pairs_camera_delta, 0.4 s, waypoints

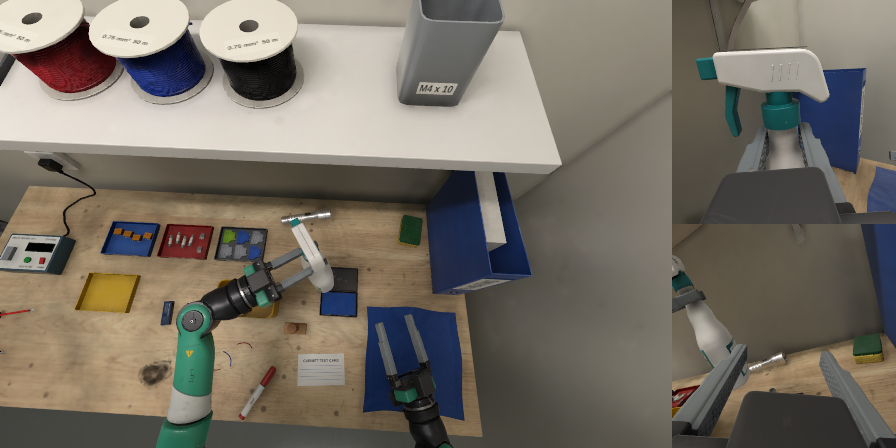R 132 223 574, -23 -90 36, 86 -2 51, 76. L -39 62 523, 87 -46 19, 49 81 -32, 30. Base. Camera 805, 0 -37 -93

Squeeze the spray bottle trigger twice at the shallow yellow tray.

R: position x=-1 y=+0 z=+0 rotation rx=+0.0 ry=+0.0 rz=+0.1 | L: position x=-1 y=-1 z=-1 rotation rx=+0.1 ry=+0.1 rz=+0.0 grip=-30 | base forward=-41 left=+85 turn_left=+2.3
